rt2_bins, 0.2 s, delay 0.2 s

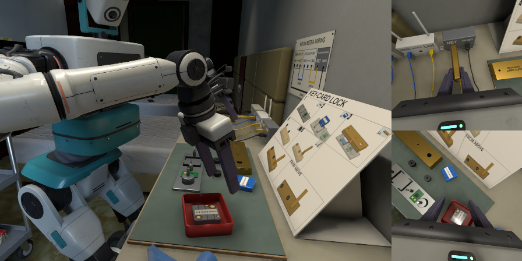R 514 -150 89, 25 30 -92, 78 -63 0, 74. L 435 401 104, 55 15 -82, 26 -97 0, 21. Base. Camera 609 -606 344, -32 90 -30, 94 35 4

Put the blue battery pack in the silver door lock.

0 135 148 128 113 137 152 107 128 128 128 128 128 128 232 128 128 128
